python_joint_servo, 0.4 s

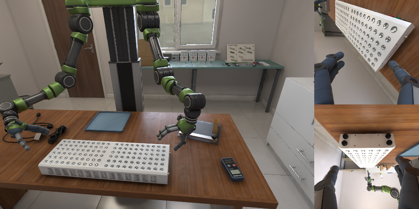R joints 38 24 59 65 -76 150, 585 -369 153, 7 79 -62, -100 4 -6, 126, tips 0 -75 145, 12 74 146, -12 74 146. L joints 22 33 59 8 -94 -97, 651 323 172, 18 -72 -67, -16 64 -75, 105, tips 0 61 146, 12 -60 147, -12 -60 147. Torso joints 697. Base. Camera 1300 292 704, -89 -3 -45, -1 100 -3
right.servo_j([0.656, 0.426, 1.031, 1.138, -1.318, 2.624])
right.gripper.move(0.126)
right.move_thumb(0.000, -0.075, 0.145)
right.move_index(0.012, 0.074, 0.146)
right.move_middle(-0.012, 0.074, 0.146)
left.servo_j([0.384, 0.582, 1.034, 0.144, -1.636, -1.700])
left.gripper.move(0.105)
left.move_thumb(0.000, 0.061, 0.146)
left.move_index(0.012, -0.060, 0.147)
left.move_middle(-0.012, -0.060, 0.147)
torso.move(0.697)
base.move(0.000, 0.000, 0.000)

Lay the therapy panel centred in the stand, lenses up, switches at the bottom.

right.servo_j([0.655, 0.431, 1.008, 1.142, -1.310, 2.607])
left.servo_j([0.384, 0.584, 1.016, 0.144, -1.620, -1.703])
left.move_thumb(0.000, 0.062, 0.146)
torso.move(0.681)
